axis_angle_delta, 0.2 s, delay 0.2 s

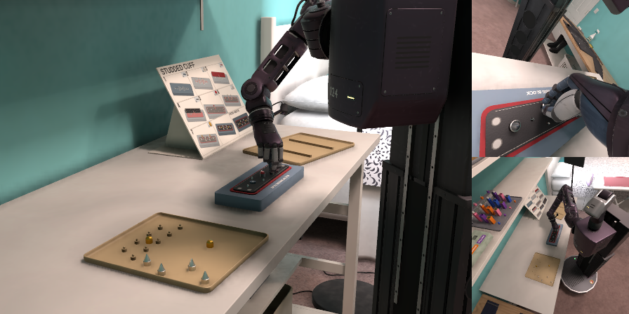R 90 -387 52, 0 0 -100, 1 100 0, 2, tips 13 31 104, 19 44 104, 5 48 104, -8 33 50, -18 33 45. Base. Camera 625 892 475, -31 -91 -27, -95 32 0

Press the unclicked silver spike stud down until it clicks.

position: 0.0 -0.1 -0.1; rotation: -0.27 0.88 0.39 0.2; gripper: 0.0; thumb: 0.1 1.0 -0.3; index: -0.1 -0.4 -0.1; middle: 0.0 -0.5 -0.2; ring: 0.0 0.1 -0.2; little: 0.0 0.1 -0.2
base: 0.0 0.0 0.0
